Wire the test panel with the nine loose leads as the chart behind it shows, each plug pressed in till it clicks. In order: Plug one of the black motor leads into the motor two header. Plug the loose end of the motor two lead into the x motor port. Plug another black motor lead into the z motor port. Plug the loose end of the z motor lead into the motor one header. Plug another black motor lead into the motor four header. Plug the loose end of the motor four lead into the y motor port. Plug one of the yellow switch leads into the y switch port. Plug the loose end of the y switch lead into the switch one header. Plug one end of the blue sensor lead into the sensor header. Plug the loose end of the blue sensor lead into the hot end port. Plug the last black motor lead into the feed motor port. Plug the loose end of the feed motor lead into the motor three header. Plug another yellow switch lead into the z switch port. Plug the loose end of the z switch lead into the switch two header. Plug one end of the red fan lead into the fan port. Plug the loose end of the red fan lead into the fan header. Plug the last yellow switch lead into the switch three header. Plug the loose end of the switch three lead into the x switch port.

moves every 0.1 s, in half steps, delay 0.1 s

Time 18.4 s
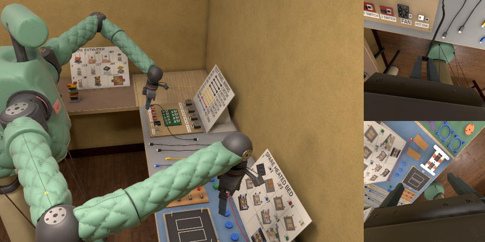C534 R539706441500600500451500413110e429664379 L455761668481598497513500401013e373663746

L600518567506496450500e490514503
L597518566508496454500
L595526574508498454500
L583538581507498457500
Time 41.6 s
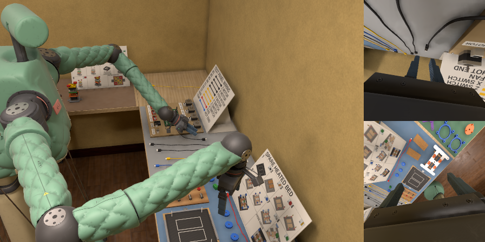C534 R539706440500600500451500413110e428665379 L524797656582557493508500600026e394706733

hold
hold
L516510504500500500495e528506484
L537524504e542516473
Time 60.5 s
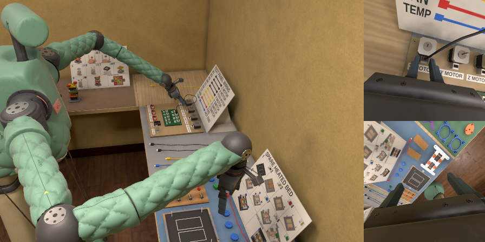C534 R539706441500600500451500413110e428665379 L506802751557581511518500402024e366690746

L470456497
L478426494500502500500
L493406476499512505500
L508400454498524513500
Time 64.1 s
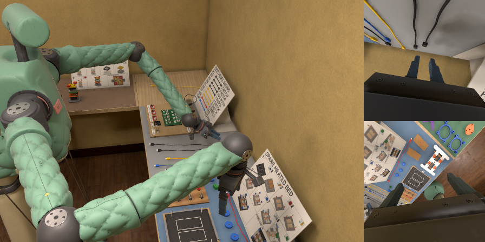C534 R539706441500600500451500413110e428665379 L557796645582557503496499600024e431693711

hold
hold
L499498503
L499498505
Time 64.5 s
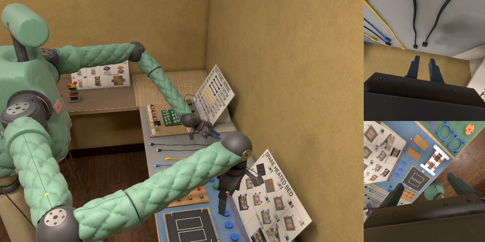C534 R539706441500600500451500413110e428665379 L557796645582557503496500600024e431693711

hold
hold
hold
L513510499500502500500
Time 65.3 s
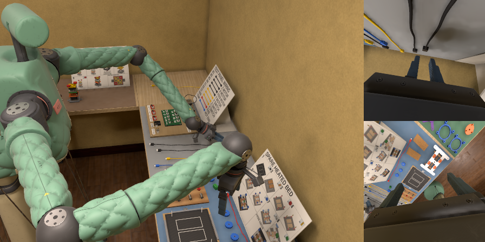C534 R539706440500600500451500413110e428665379 L564803645582557501498500600024e434696706

L516532500
L504518502
hold
L497498502500500500475
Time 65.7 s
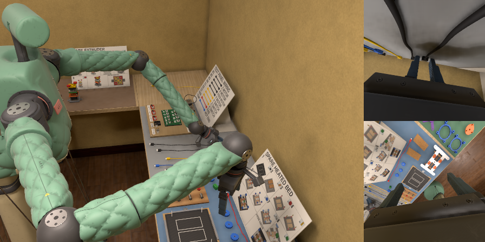C534 R539706441500600500451500413110e428665379 L567809645582557501498500600024e437702702

hold
L498498501
hold
hold
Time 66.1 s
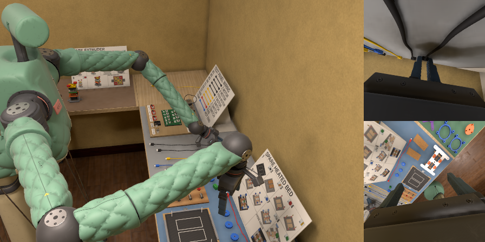C534 R539706440500600500451500413110e428665379 L567809645582557501499500600014e437702702

hold
L493470500498498501500
L486440496499494503500
L478416490497476511500e531424486
L467412483496454521500e545412469
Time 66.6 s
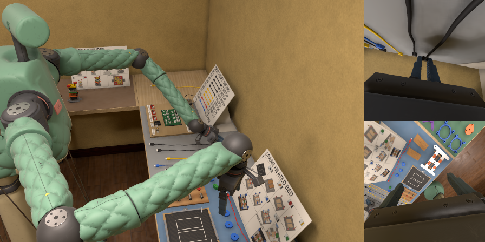C534 R539706441500600500451500413110e428665379 L567803644582558503497500600013e436698704

L462412478494440529500
L457418481491434533500
L453432500486432531500
L449442516482430532500
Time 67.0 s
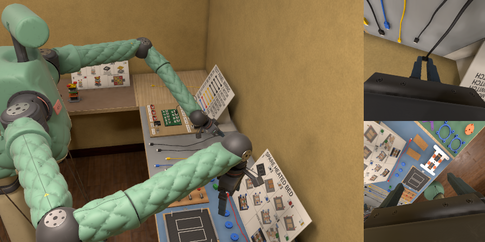C534 R539706440500600500451500413110e428665379 L559786641564571528460501592013e443681699

L452456533477430528500
L454462541475428524500e507498491
L457472546473428521500
L461476548471428517500
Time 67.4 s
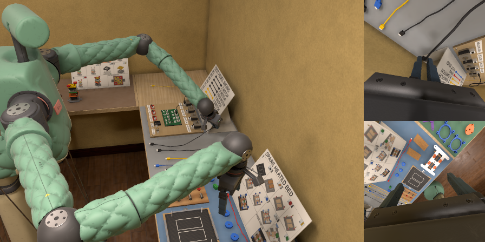C534 R539706441500600500451500413110e428665379 L550777646531587539420501560013e443676700

L461482553469428514500
L464482554466430509500
L463484556465430504500e466524536
L463486556465430500500e459522540
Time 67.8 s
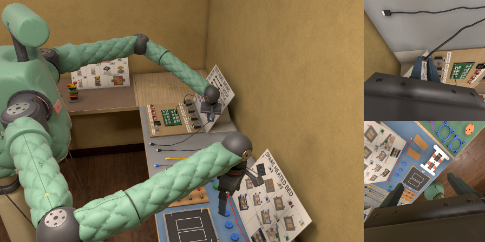C534 R539706440500600500451500413110e428665379 L543772656504596527401501513013e437680706

L463486556467432496500e448524547
L462486557467430491500e436526554
L459494557467430487500e431524557
L462494557469432483500
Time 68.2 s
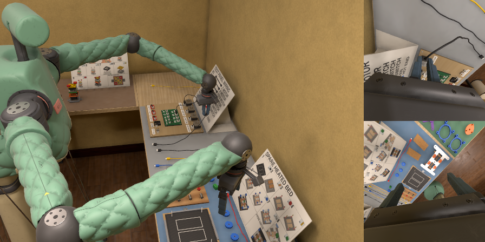C534 R539706441500600500451500413110e428664379 L535770667499600504407500463013e424683719

L459500561473430478500
L459502561477432476500
L459510564478432474500
L459516564481432472500e413512542
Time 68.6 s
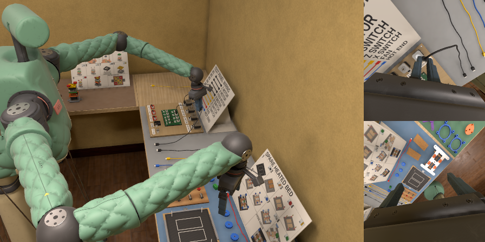C534 R539706441500600500451500413110e428665379 L527770680517598488437501422013e403686733

L458524566487432470500
L459530564491434468500
L456548568495432468500
L460556565496438470500
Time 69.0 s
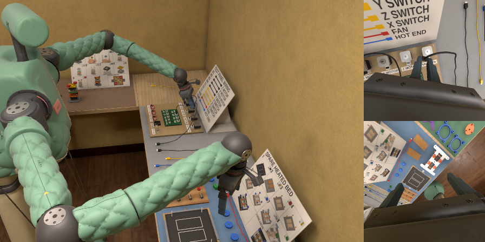C534 R539706441500600500451500413110e428665379 L519776693543590493482501402013e382688742

L466568557498454478500
L472576544501470486500
L485566525
L492552510501496497500e517526490
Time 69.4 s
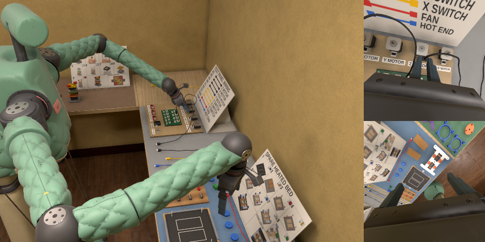C534 R539706441500600500451500413110e428665379 L512790705557582509516500401013e372695744

L499526503e523510491
L497508499e519506493
hold
hold
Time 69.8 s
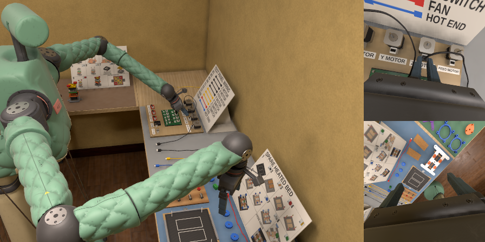C534 R539706441500600500451500413110e428665379 L511797706557581510518500402013e372698743

hold
hold
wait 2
L499496498
hold
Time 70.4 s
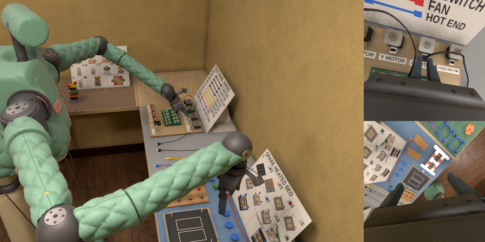C534 R539706441500600500451500413110e428665379 L511797706557581510518500402013e372698743

hold
hold
L508504502
L517510506
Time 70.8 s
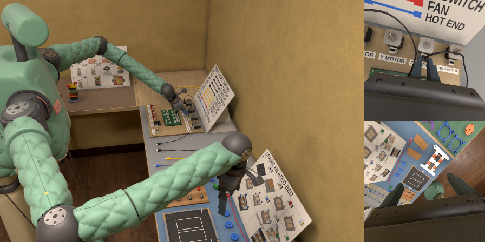C534 R539706441500600500451500413110e428665379 L511797706557581510518500402013e373698743

L514514504
L504516502
L498514501
L497512502
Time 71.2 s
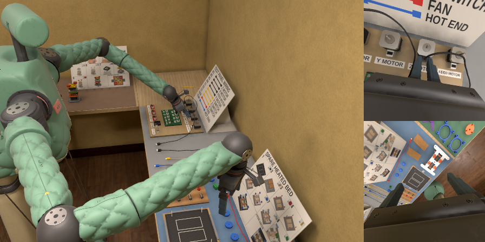C534 R539706441500600500451500413110e428665379 L514800706557581510518500402013e375700742

L497510506
L496512509
L497514502
L498516492501498502500
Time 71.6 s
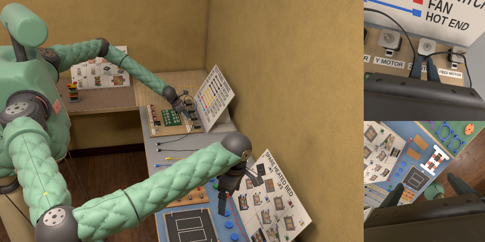C534 R539706440500600500451500413110e428665379 L514801707558581509517499401013e375700742

L496518498
L494518506
L494522506
L494526501
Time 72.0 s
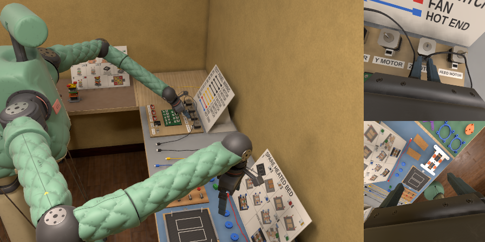C534 R539706441500600500451500413110e429665379 L514802707559580510518499402013e375701742

hold
hold
L496510500
L498500501
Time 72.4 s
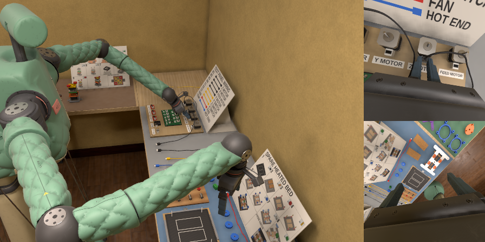C534 R539706440500600500451500413110e429665379 L514802707559580511518500402013e375702741

L498496501
hold
hold
L498496501502500499511
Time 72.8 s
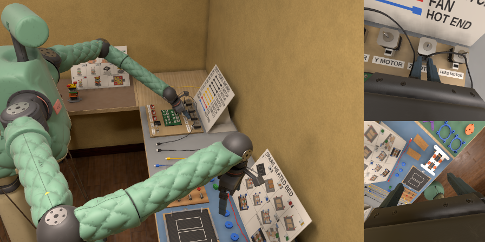C534 R539706441500600500451500413110e429665379 L514802707557581510518500402013e375701742

hold
hold
hold
L496498500
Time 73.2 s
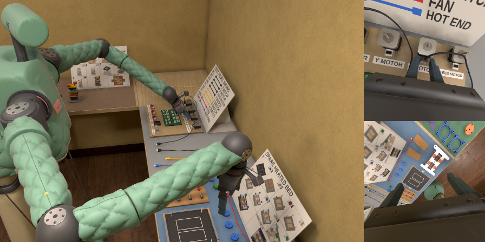C534 R539706441500600500451500413110e428665379 L514802707557581511518500402024e376701742

L485492497
L475482496
L473454497e489474509
L476422495498500501500e484466512
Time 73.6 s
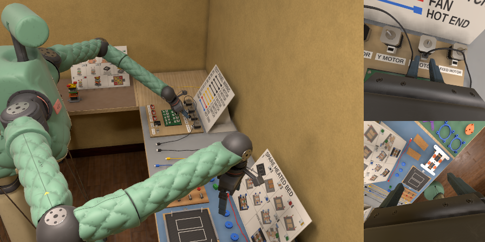C534 R539706441500600500451500413110e428665379 L511800706557581511518500402024e373700742

L475396482495498512500e494456510
L471390466495498526500
L467402443493496543500
L459424427488496558500
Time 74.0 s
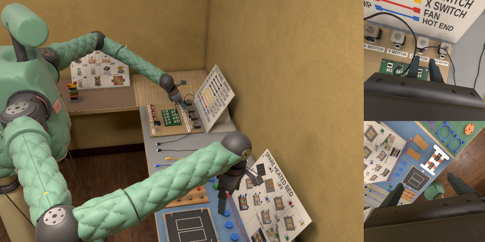C534 R539706441500600500451500413110e428665379 L506779701547588509519500402024e369691745

L452454410486496566500
L448476403484494572500e603496465
L446494400484494575500e615502455
L445506402483494573500
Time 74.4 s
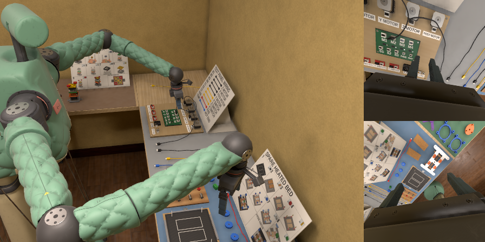C534 R539706441500600500451500413110e429665379 L496771683502600501523500403024e383687742

L445524407482494571500
L450534411480494572500
L453550416480494572500
L458562425481496567500e589572427
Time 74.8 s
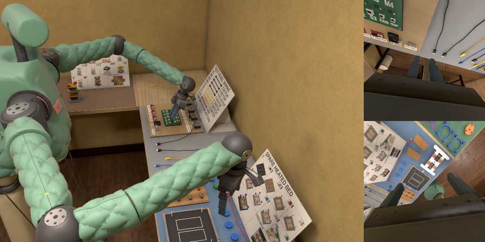C534 R539706441500600500451500413110e428665379 L486776664453587486527500404024e402692732

L463572433482496557500e576574428
L469572444486496548500e563572430
L475564457490498531500e545564443
L485548470495498515500e530544459
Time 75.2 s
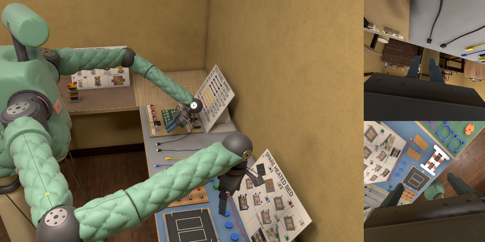C534 R539706441500600500451500413110e428665379 L479792650424560476530500405024e416706720

L491526484
hold
hold
hold
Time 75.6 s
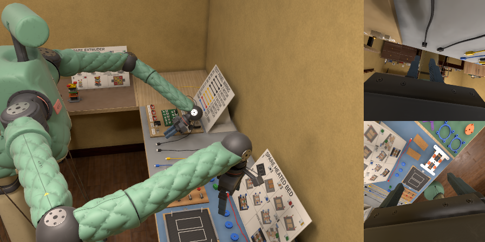C534 R539706441500600500451500413110e428665379 L478797647422557475531500405024e419711716

L481512499500496500500
L465526495500492500500
L455542494500490500500
L458546495499490498500
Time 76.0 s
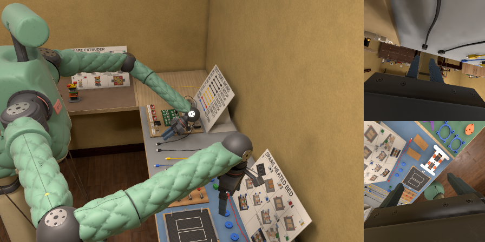C534 R539706441500600500451500413110e428665379 L474800646423557472534500406024e416713717

L466544494
L479534496
L490518499
hold
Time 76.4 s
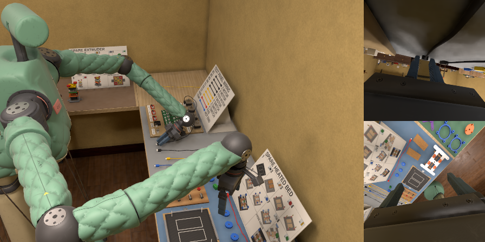C534 R539706440500600500451500413110e428665379 L468809645424557469537500407024e412717718

L498500501500500500475
hold
hold
hold
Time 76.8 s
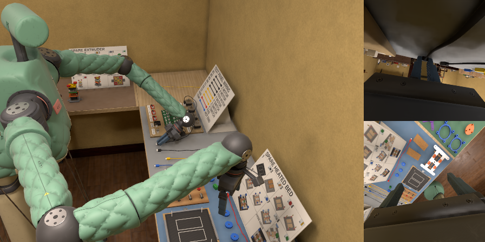C534 R539706441500600500451500413110e428665379 L468809645424557469538500407014e412718718

hold
hold
L501474506e509488499
L504446519501500495500e503470512
L511418538505502485500e488446530
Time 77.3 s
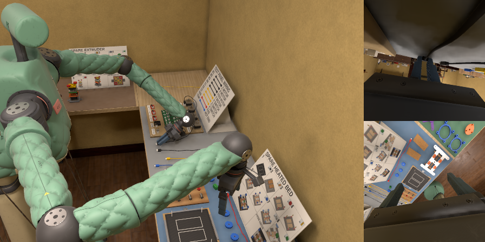C534 R539706441500600500451500413110e428665379 L468808645424557469537500407013e412717718

L512402556510504473500
L518400570514504464500
L520406581516506456500
L524422588517508450500
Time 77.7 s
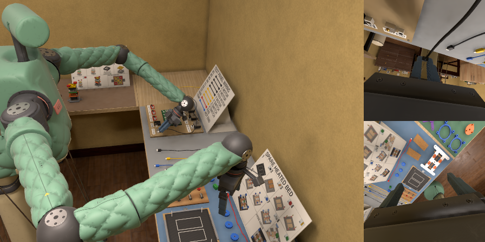C534 R539706441500600500451500413110e428665379 L471790656435572475536500407013e404702729

L529436597520508447500
L529450604518506443500e425452542
L526464603518508443500e418460539
L528472607518508440500e412470536
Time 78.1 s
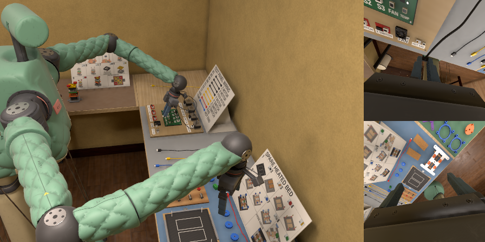C534 R539706441500600500451500413110e428665379 L477776676466593489530500405013e388690740

L527478609517508439500e412476531
L526482608514508441500
L527486609514508441500
L525498613513508444500
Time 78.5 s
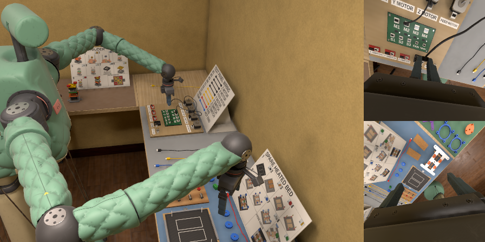C534 R539706441500600500451500413110e428665379 L483771698507600502525500403013e366684747

L523516614511506445500
L515552600510506450500
L507582579509506455500
L501596548506504471500e501526497
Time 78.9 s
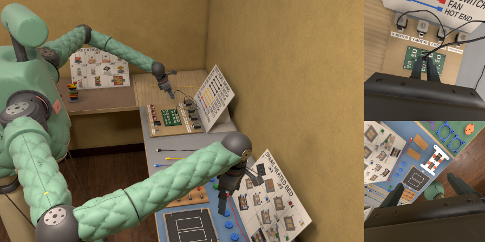C534 R539706441500600500451500413110e428665379 L488775721544589509519500402013e348683750

L497596527502500483500e520528495
L499578510500500493500
L497556502
L497528499
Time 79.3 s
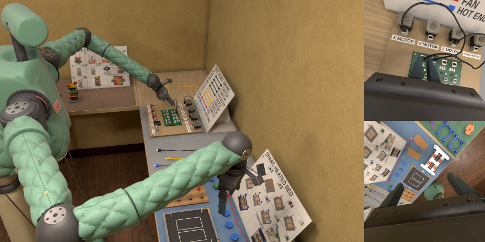C534 R539706441500600500451500413110e429665379 L488794728557581510517500402013e348688749

hold
hold
hold
hold
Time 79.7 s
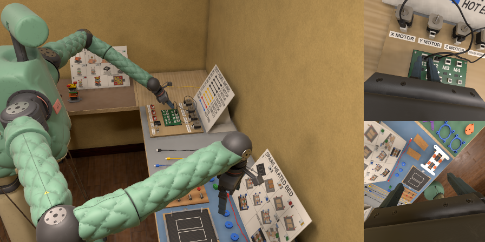C534 R539706441500600500451500413110e428665379 L488797728557581510517500402013e349690749

hold
hold
hold
hold
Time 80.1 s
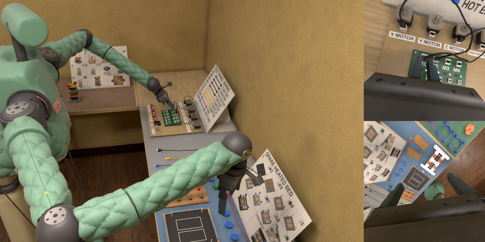C534 R539706441500600500451500413110e429665379 L488798728557581510517500402013e349690749

L507502500
L517508502500498500500
L516514500
L506514499
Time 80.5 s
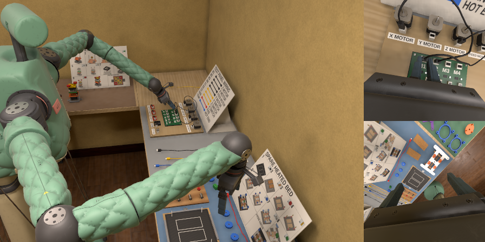C534 R539706441500600500451500413110e428665379 L491799728557581510518500402013e351691748

L498514501502500499500
L496512500
L496510505
L495510508
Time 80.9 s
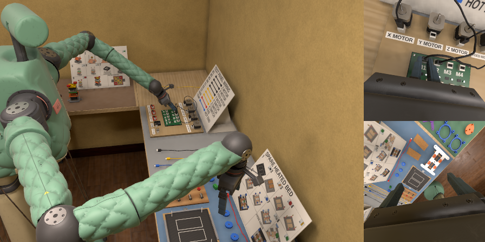C534 R539706441500600500451500413110e428665379 L491802728558581511518500402013e353692748

L497512499
L498514492
L498514497
L496516505
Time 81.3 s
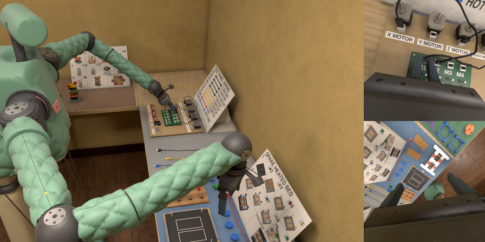C534 R539706441500600500451500413110e429665379 L491802728558581512519501402013e353693748

L493518504
L493518500
L495520499
L496518498
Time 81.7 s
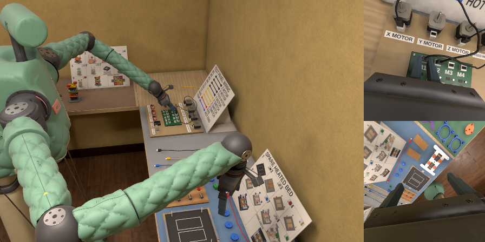C534 R539706440500600500451500413110e429665379 L491803728559580511518500402013e353693748

L496508498
L497498499
L497496499
hold
